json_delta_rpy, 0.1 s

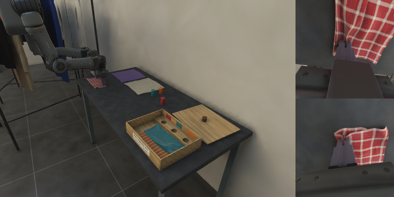R 441 -81 774, 0 0 -100, -100 -2 0, 3. L 442 98 774, 0 0 -100, -100 -2 0, 2. Base. Camera 16 -1452 1402, 47 74 -48, 85 -53 1

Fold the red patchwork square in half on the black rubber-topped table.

{"right": {"position": {"x": 0.4, "y": 0.0, "z": 6.1}, "grip": 0.05}, "left": {"position": {"x": -0.1, "y": -0.5, "z": 6.4}, "grip": 0.03}}
